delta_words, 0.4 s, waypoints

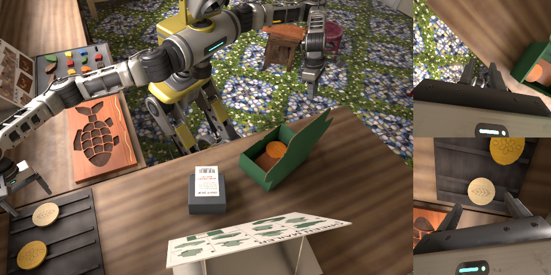R -522 763 389, 14 98 -15, -71 0 -70, 89. L 415 715 824, 21 97 -15, -56 0 -83, 30. Base. Camera 867, 0 77 64, 100 0 0

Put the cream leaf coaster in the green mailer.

R right 6 down 38 near 2 tipaway 0 open 12 B500500500
